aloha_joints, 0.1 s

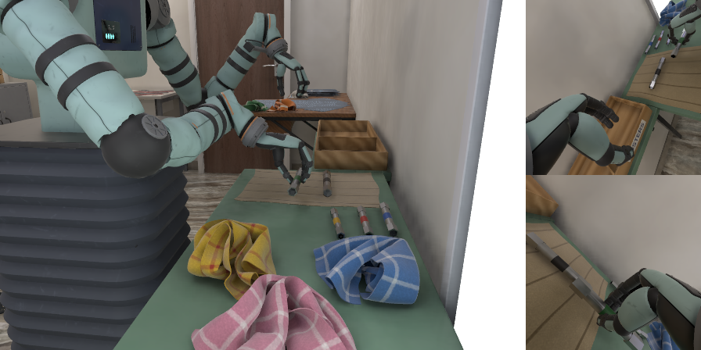R joints 40 18 -69 103 19 -110 119, 439 1 52, 33 -2 -94, 94 -8 33, 11, tips 12 23 104, 16 46 105, 4 47 105. L joints 14 28 25 125 101 -136 36, 394 347 193, 0 0 -100, -90 43 0, 39, tips 13 -13 104, 18 -66 105, 4 -65 105. Torso joints 312. Base. Camera 482 -786 297, -14 95 -29, 99 14 -1
[0.247, 0.491, 0.432, 2.184, 1.764, -2.380, 0.635, 0.49, 0.013, -0.013, 0.104, 0.018, -0.066, 0.105, 0.004, -0.065, 0.105, 0.698, 0.309, -1.198, 1.800, 0.333, -1.920, 2.079, 0.14, 0.012, 0.023, 0.104, 0.016, 0.046, 0.105, 0.004, 0.047, 0.105, 0.312, 0.000, 0.000, 0.000]

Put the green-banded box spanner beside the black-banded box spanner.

[0.248, 0.494, 0.432, 2.185, 1.768, -2.379, 0.638, 0.49, 0.013, -0.014, 0.104, 0.018, -0.065, 0.105, 0.004, -0.065, 0.105, 0.775, 0.217, -1.261, 1.650, 0.251, -1.851, 2.106, 0.00, 0.014, 0.039, 0.100, 0.016, 0.035, 0.101, 0.004, 0.041, 0.103, 0.311, 0.000, 0.000, 0.000]
